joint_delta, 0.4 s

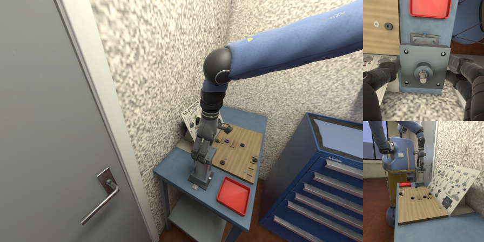R joints 125 22 -108 127 -67 23 35, 558 -5 195, 1 0 -100, -94 35 -1, 78, tips 0 -50 176, 15 50 178, -15 50 178. Torso joints 634. Base. Camera 143 14 619, 81 17 -56, 20 -98 0

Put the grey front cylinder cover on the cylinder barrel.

R494498497498501497500485t500527495i500478497m500478497 B500500500
